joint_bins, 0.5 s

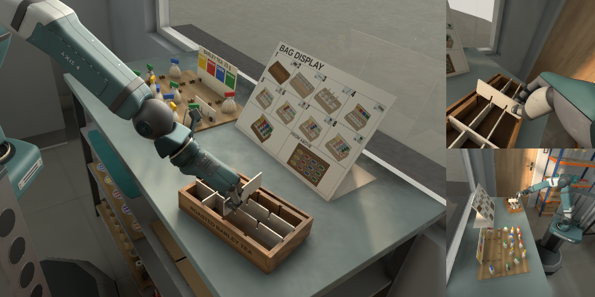R joints 103 24 105 5 30, -48 -619 106, 25 -29 -93, -59 -80 9, 0, tips 15 38 124, 21 53 125, 3 52 126. Torso joints 473. Base. Camera -635 -626 642, 82 4 -57, 9 -100 5

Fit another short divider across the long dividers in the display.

128 133 132 118 128 0 128 128 128 128 128 128 128 128 128 128 128 128 128
